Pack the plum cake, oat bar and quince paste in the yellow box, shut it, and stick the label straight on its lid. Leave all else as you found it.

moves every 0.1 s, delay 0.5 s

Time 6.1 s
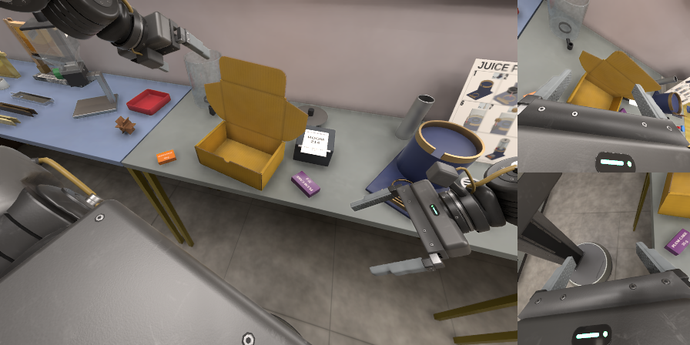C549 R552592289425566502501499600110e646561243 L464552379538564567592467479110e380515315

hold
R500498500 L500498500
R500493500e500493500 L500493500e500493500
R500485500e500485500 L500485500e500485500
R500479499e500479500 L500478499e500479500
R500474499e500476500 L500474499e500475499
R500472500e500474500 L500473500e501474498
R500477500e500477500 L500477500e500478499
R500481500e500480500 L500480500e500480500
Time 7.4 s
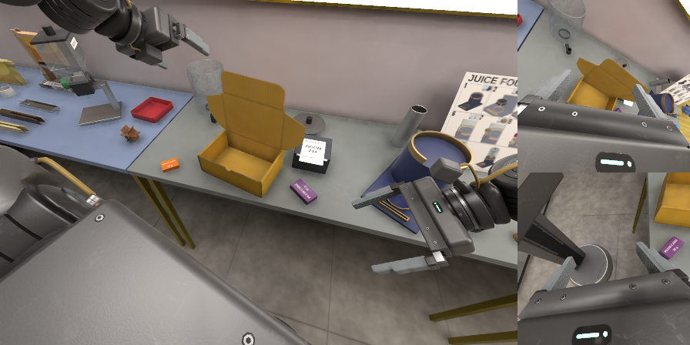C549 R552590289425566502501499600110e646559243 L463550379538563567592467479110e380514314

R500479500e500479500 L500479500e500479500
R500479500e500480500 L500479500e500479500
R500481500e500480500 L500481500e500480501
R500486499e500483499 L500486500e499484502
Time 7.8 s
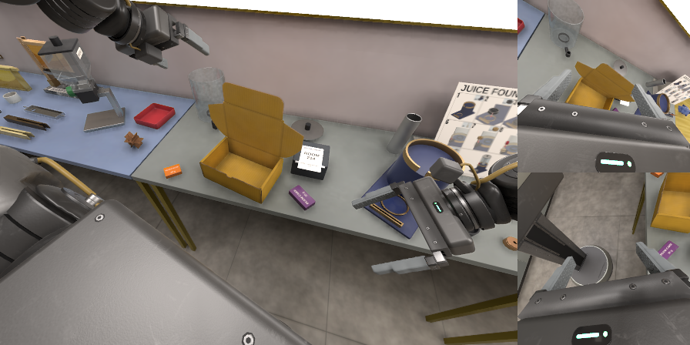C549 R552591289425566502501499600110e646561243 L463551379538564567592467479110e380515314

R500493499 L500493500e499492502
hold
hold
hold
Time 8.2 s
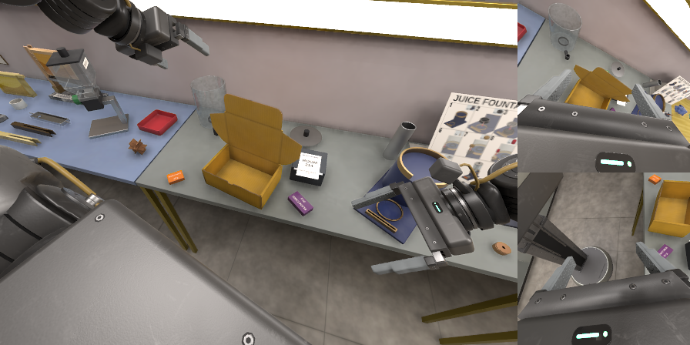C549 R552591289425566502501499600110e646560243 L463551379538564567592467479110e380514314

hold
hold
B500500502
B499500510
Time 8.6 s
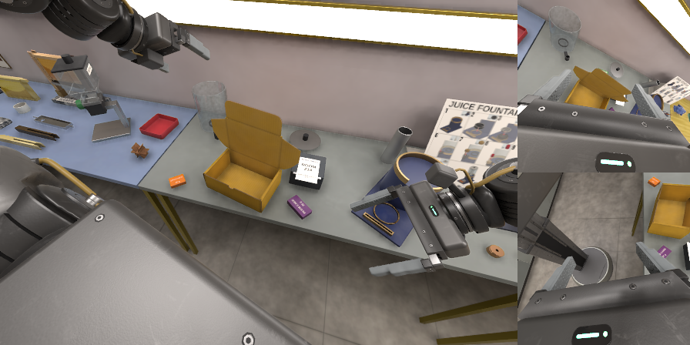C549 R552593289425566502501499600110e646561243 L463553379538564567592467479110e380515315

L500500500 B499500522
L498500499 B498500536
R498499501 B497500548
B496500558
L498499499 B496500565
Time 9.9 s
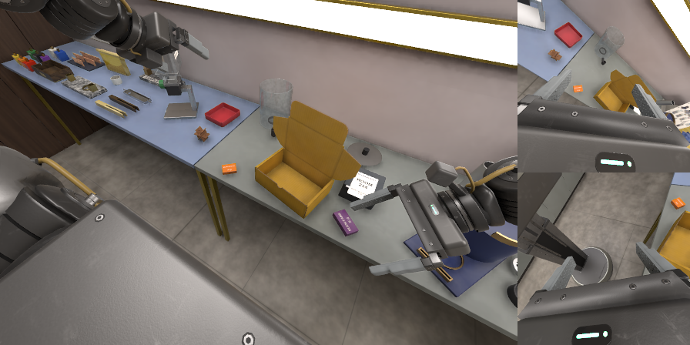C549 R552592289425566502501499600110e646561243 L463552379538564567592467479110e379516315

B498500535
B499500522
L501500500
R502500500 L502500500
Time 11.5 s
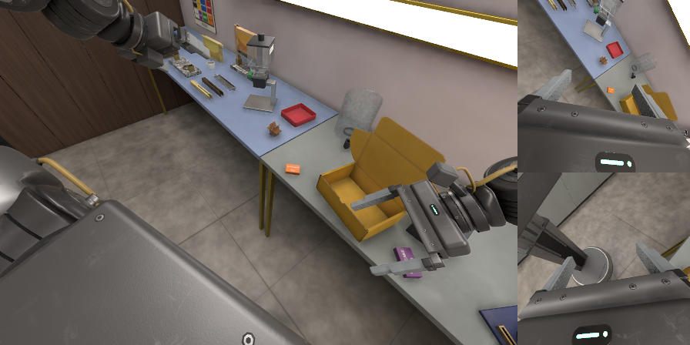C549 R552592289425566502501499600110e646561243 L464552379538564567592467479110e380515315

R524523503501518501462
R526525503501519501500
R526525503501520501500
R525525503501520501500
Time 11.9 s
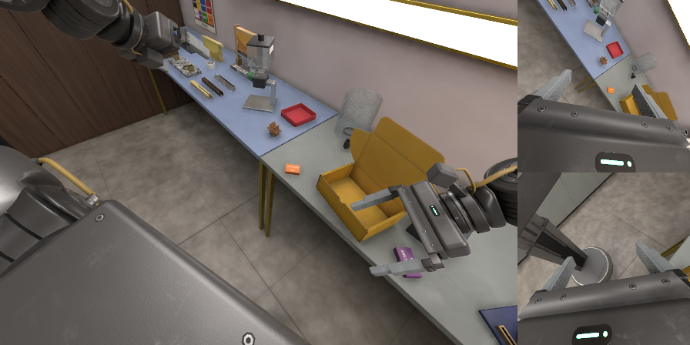C549 R554594290425566505506499600102e648563239 L464552379538564567592467479110e380515315

R525525504501520501500
R526525504502519501500
R527525503501519501500
R527525502501520501500
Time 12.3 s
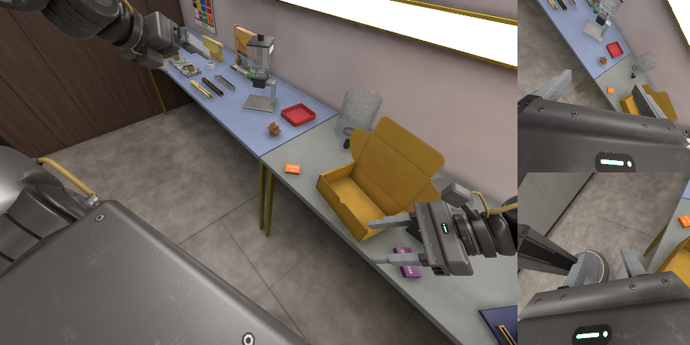C549 R563603291428564525530498595057e652571224 L463552379538564567592467479110e379515315

R528526502501520501500
R527524502501520501500
R527525503501520501500
R527525503501520501500
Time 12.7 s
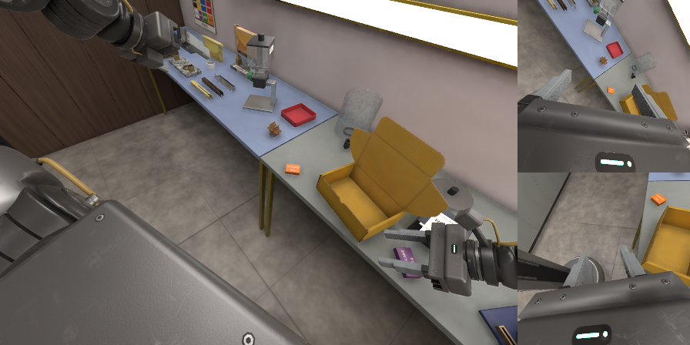C549 R574614293436563545556497583057e653578209 L463552379538564567592467479110e380515315

R528525502501520501500
R528525502501519501500
R527525501501519501500
R528525501501520500500
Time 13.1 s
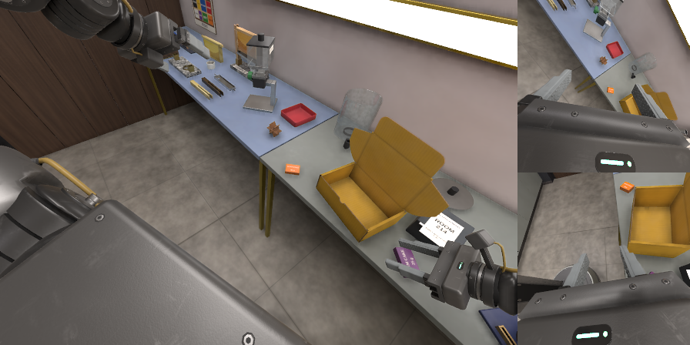C549 R586624294451561562578498563057e652584196 L463552379538564567592467479110e380515315

R528524501502520500500e492513486
R528524501502520501500
R528525501501519501500
R522521500501516501500
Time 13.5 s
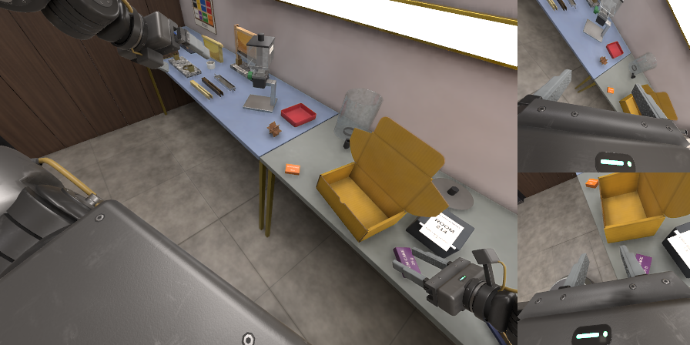C549 R597635295469560574592499539057e649590187 L463552379538564567592467479110e380515315

R516515500501512500500
R509508499500507500500
R503502500
hold
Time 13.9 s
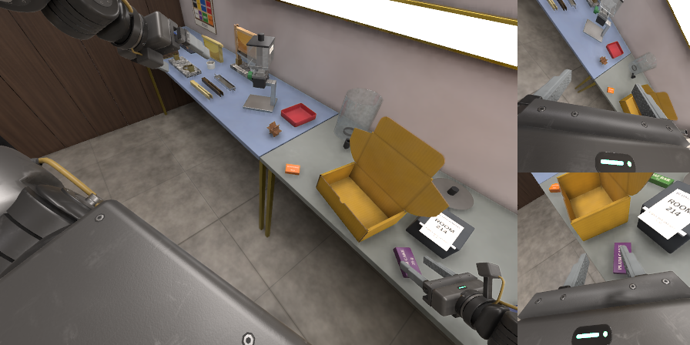C549 R609646295491558581599499511057e646595182 L463552379538564567592467479110e380515315

hold
hold
R500506505
R500513509
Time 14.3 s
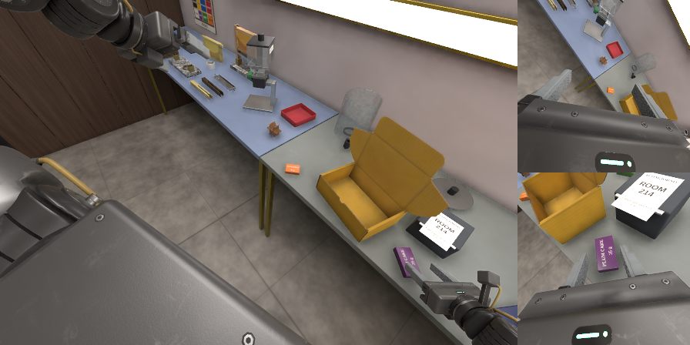C549 R615651295503558582600500496057e643599181 L463552379538564567592467479110e380515315

R499518512
R499520513
R499518513
R500515510
R500509506
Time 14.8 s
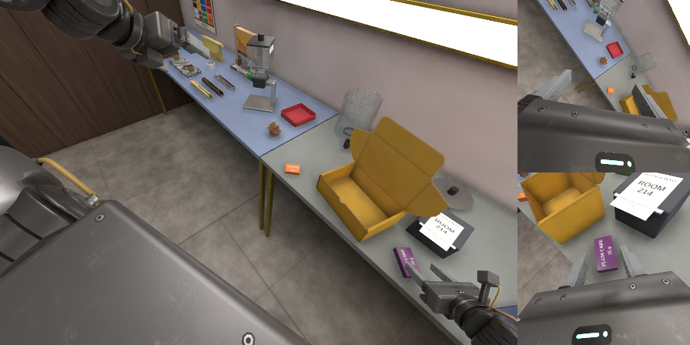C549 R615654297503558582600500497057e643601183 L463552379538564567592467479110e380515315

hold
hold
R500499499500500500497
R500500499500500500496
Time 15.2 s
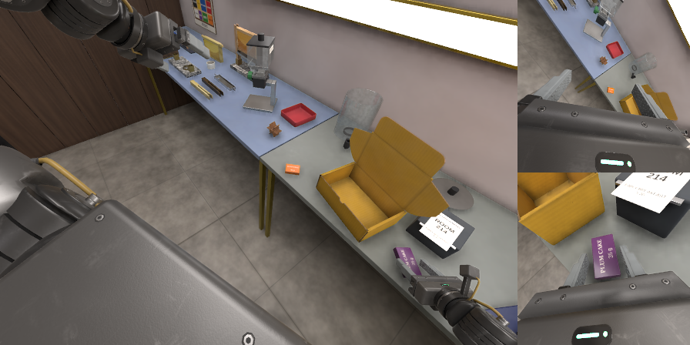C549 R615660301503558582600500497057e640606187 L463552379538564567592467479110e380515315

R501500500
R501500500500500500497
hold
R500500500500500500497
hold
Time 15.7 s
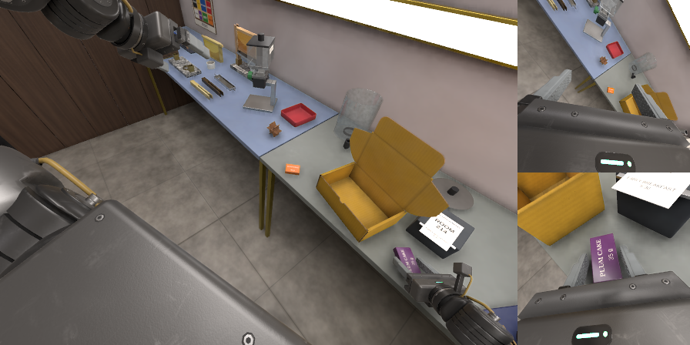C549 R615662302503558582600500497057e639607188 L463552379538564567592467479110e380515315

R500500500500500500497
hold
R500500500500500500497
hold
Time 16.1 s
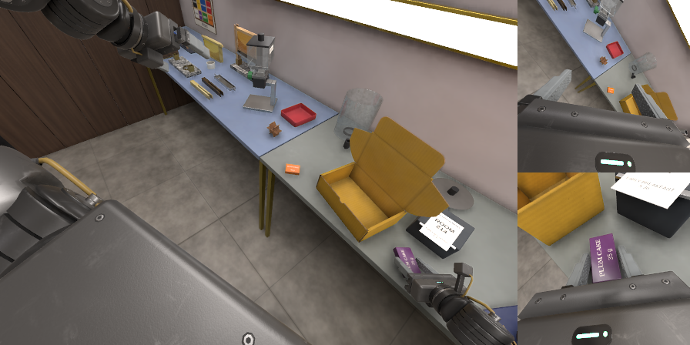C549 R615662302503558582600500497047e639607188 L463552379538564567592467479110e380515315

hold
R500500500500500500496
R500500500500500500509
hold
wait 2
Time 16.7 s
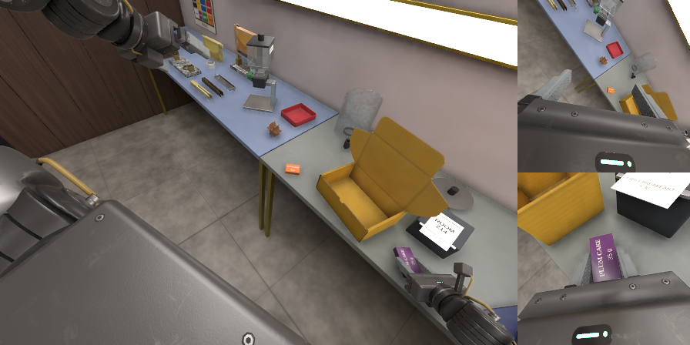C549 R615662302503558582600500497044e639607188 L463552379538564567592467479110e380515315

hold
R499487498500501500500
R498475496500502500500
R495467499499508500500
R491467503498513500500
R488472507498517500500
R487479510498519500500
R487482511498520501500e485521535
R487482510497519501500e491509545
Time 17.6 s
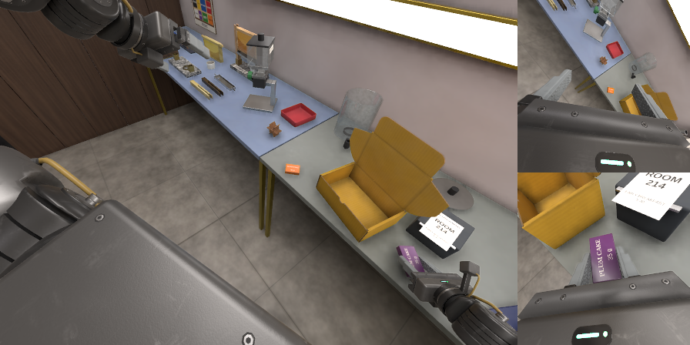C549 R614652302509558581599500489044e641604188 L463552379538563567592467479110e380515315

R487480513496519501500e486509550
R487478519496519501500e476515553
R486478528495518504500e463522556
R489474537495517505500
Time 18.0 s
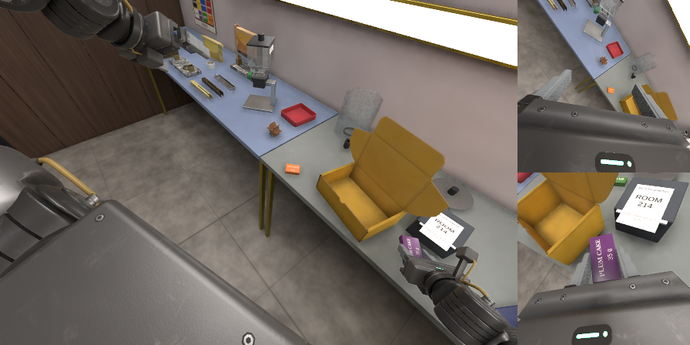C549 R609644305527561575594500466044e637611198 L463552379538564567592467479110e380515315

R488483537494516507500
R490489534494517506500
R490497529494517507500
R491502525494517507500
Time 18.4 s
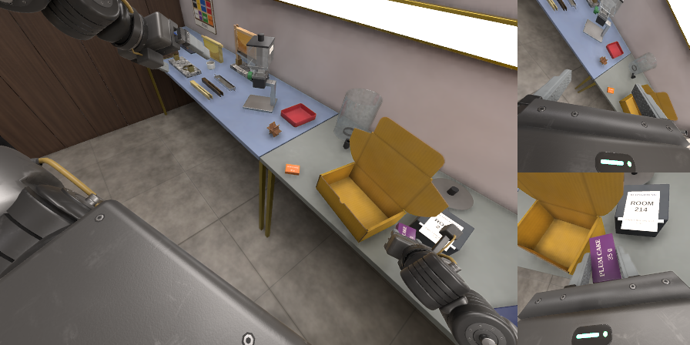C549 R603633315544567560580501440044e627617220 L463552379538564567592467479110e380515315

R491505522494517507500
R491505520495516506500
R493505516496514505500
R495504512497510504500
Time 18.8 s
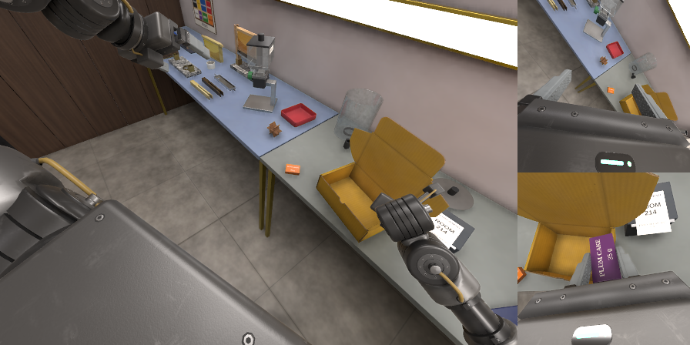C549 R599630327549575544565502424044e612618243 L463553379538564567592467479110e380515315

R497502506499505502500
R499500502500502501500
hold
hold
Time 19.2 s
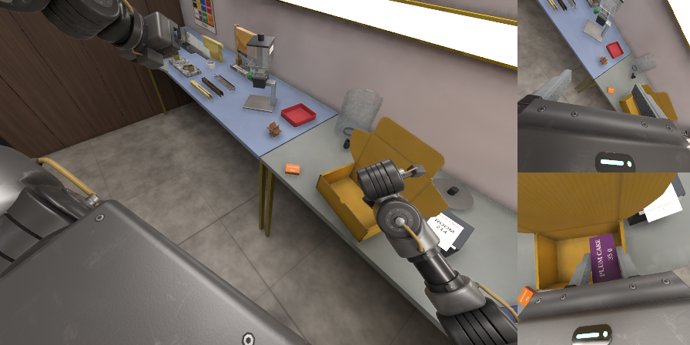C549 R596632336550583524544500410044e601615257 L464553379538564567592467479110e380515315

hold
R503512501499500502500
R506525502498500505500
R508536503497500508500
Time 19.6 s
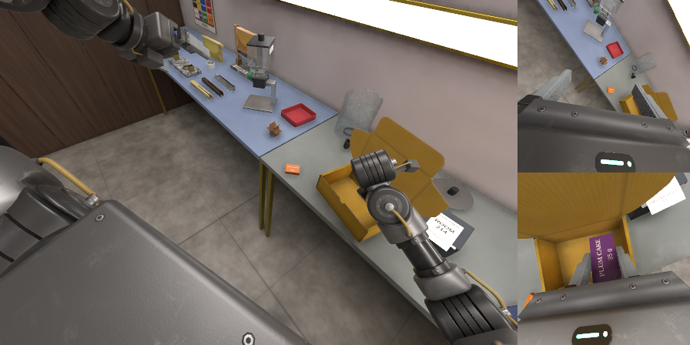C549 R595633338550584522541500409044e598614259 L463552379538564567592467479110e380515315

R508540503496499508500
R507539502496500508500
R505532502498500506500
R503523501499500504500
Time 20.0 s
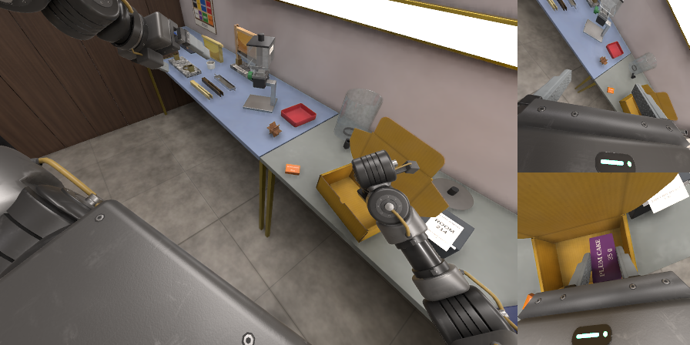C549 R596638338547586521541500409044e597616258 L464552379538564567592467479110e380515315

R500517500499500503500
R496513498498500505500
R493512496497500507500
R493513496496500508500
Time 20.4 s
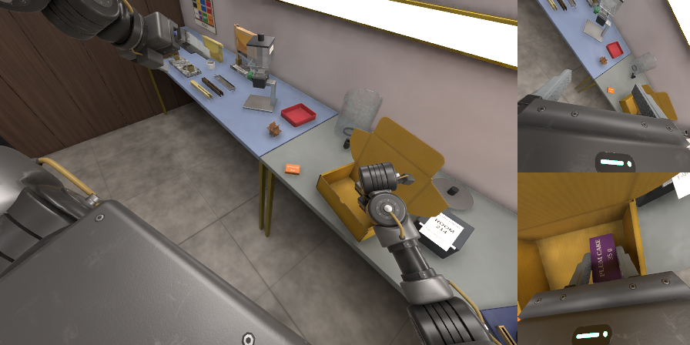C549 R599653339537592516541500409044e590621256 L463552379538564567592467479110e380515315

R495511498497500507510
R497506499498500504500
hold
hold
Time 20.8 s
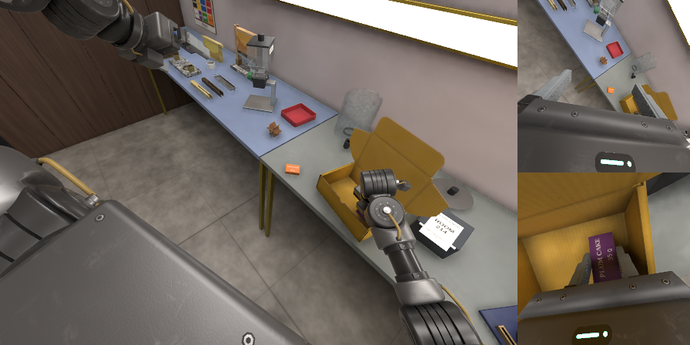C549 R597660338529595513541500409044e586623255 L463552379538564567592467479110e380515315

hold
hold
R501488500501500498500 L503512503502503501460
R500474500502500495500 L506526506504506502460
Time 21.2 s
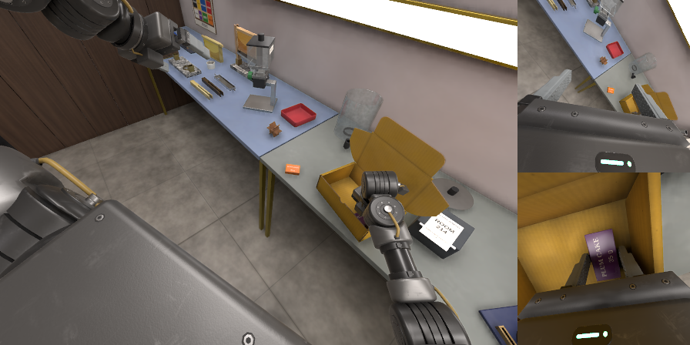C549 R596662338524597510541500409054e583623256 L463552379538564567592467479110e380515315

R498463499504500491500 L508540509506508503462
R495458498506499487500 L509548511508510503500
R496458495508499484500e532488500 L511553511509511503500
R497463491509497483500e536485498 L513554511509511503500
R503473486509494485500e537489491 L517552509508510504500e507579509
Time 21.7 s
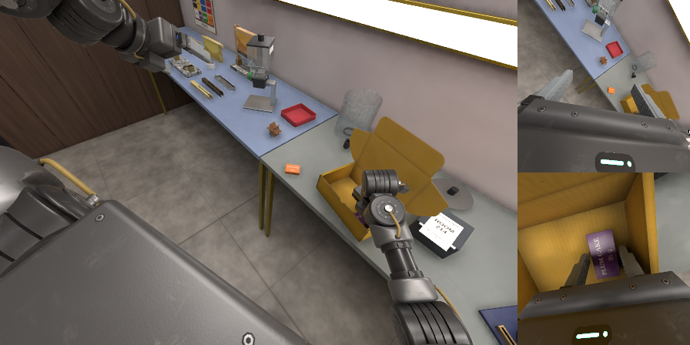C549 R596655338528595513541500409054e585622256 L465559381540562568591470473085e379520318

R508480482509492487500 L523550507506508504500e510562507
R513486479509490489500 L529544503504506504500e520551512
R514489478509489490500 L534538500502504504500
R515493478508487491500 L539535497500502504500
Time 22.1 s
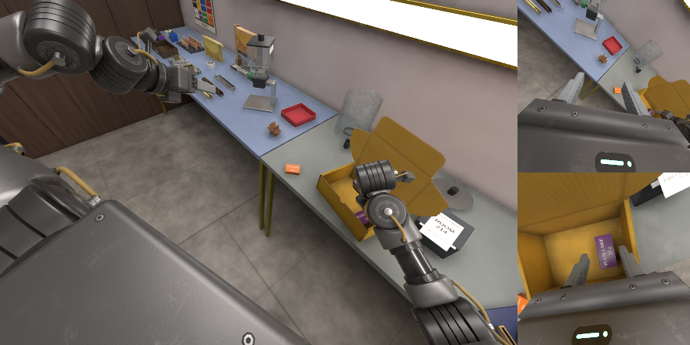C549 R595640336546586523543501410054e598618255 L469579385547556568588477458068e378551325

R515495478507485491500 L543534496499499504500
R516498478507484492500 L546533496498497503500e555534528
R517500479506484494500 L545533496499496503500e551518525
R518502478504482495500 L544535497500494504500e551515523
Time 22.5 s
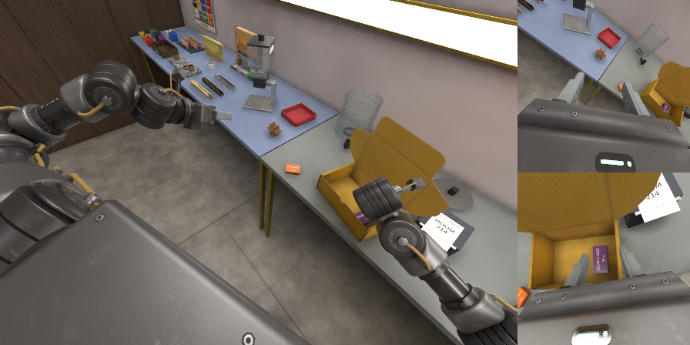C549 R599633328556572541555504417054e614614247 L480598387551555567584485448068e386575330

R518503479502482496500 L541536498500492504500e554517520
R517504482501483497500 L536533499501492503500e550522510
R515505485500485498500e504513447 L531530500501492502500e542525502
R515504485500486499500e493522446 L529529501501492502500e535526496
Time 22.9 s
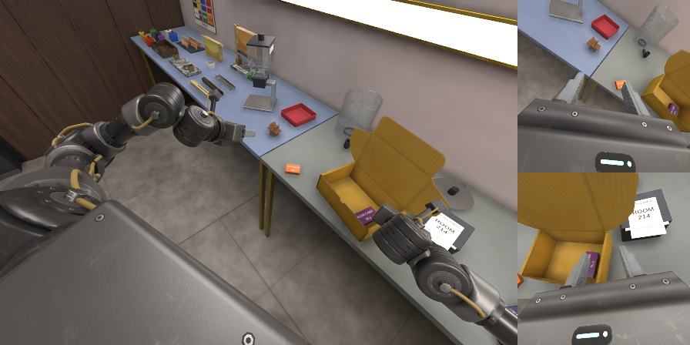C549 R606632318551560562575504434054e631607231 L501614386545559567587489452068e407589341

R514504486499488499500e496512457 L531532500502491502500e532515499
R514503488499490499500e503499471 L535537500502489503500
R509503494e503497484 L537539501502489503500
R504502498500498500500e501499494 L537537502502489502500
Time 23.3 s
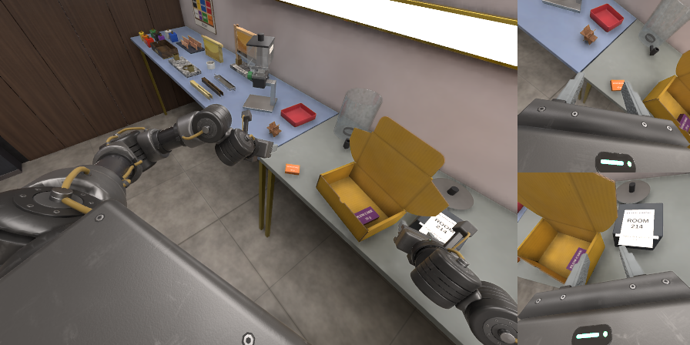C549 R612633311539557572588502452054e640605211 L515626385535560572592493461068e428598345

Re500500499 L530531502502491502500
L522523500501494501500
L511511500501497500500
hold
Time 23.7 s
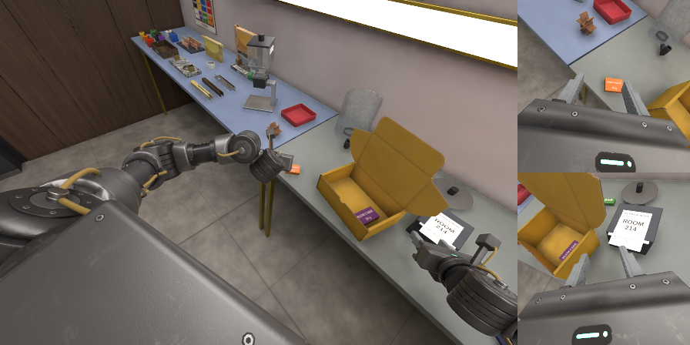C549 R617635307529557577593500464054e639607198 L529641386522559578597498475068e445601348

hold
hold
L500507504500501500500
L501515508500502500500
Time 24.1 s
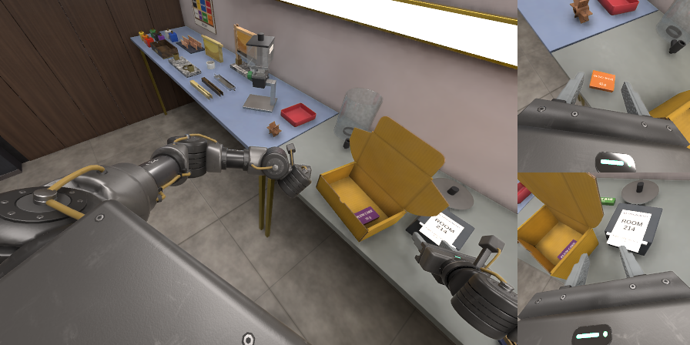C549 R617635306529557577594500465054e639607197 L539651386513557581599500485068e460600349

L501519512
L501520513499502500500
L501518512
L501514510
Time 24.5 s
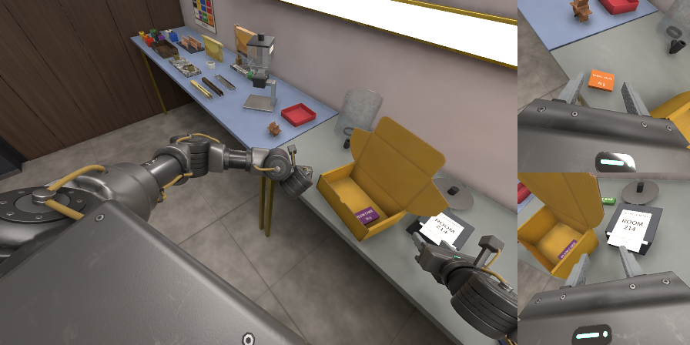C549 R617635306529557577594500465054e640607197 L539652387513557581599500484068e461599349

L501508505500500500500
hold
hold
L500500500500500500497
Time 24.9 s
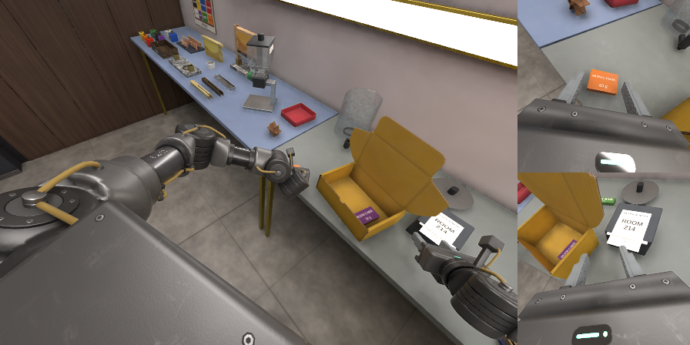C549 R617635306529557577594500465054e639607197 L539660392515557581598500482068e464593352

L500500500500500500496
hold
L500500500
L500500500500500500497
hold
